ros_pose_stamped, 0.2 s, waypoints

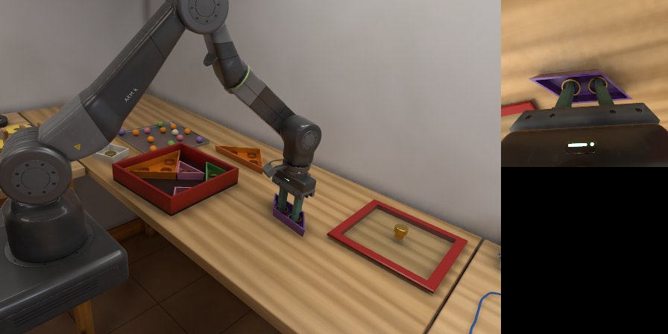R 566 -248 17, 0 1 -100, 14 99 1, 40. Base. Camera -121 -704 538, 67 59 -44, 69 -72 9
pose: {position: {x: 0.5663, y: -0.2476, z: 0.0166}, orientation: {x: -0.068, y: -0.998, z: -0.004, w: 0.001}}
gripper: {position: 0.0399}
base: {forward: 0.0000, left: 0.0000, turn_left: 0.000}

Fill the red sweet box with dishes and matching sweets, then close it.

pose: {position: {x: 0.5662, y: -0.2480, z: 0.0168}, orientation: {x: -0.068, y: -0.998, z: -0.001, w: 0.002}}
gripper: {position: 0.0249}
base: {forward: 0.0000, left: -0.0001, turn_left: 0.000}
